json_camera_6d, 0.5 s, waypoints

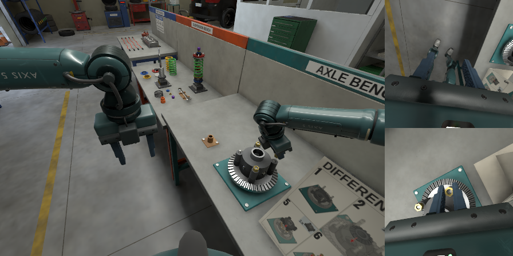R 306 90 602, 47 62 63, 18 63 -76, 16. L -132 64 407, 0 77 64, 93 -23 27, 58. Base. Camera 620, 0 -77 -64
{"right": {"position": [0.306, 0.090, 0.602], "rotation": [0.866, -0.465, -0.184, 0.177, 0.630, -0.756], "gripper": 0.016}, "left": {"position": [-0.132, 0.064, 0.407], "rotation": [-0.355, -0.600, 0.717, 0.935, -0.225, 0.275], "gripper": 0.058}, "base": [0.000, 0.000, 0.000]}

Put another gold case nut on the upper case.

{"right": {"position": [0.305, 0.096, 0.606], "rotation": [0.867, -0.463, -0.182, 0.177, 0.629, -0.757], "gripper": 0.000}, "left": {"position": [-0.132, 0.064, 0.407], "rotation": [-0.355, -0.600, 0.717, 0.935, -0.225, 0.275], "gripper": 0.058}, "base": [0.000, 0.000, 0.000]}
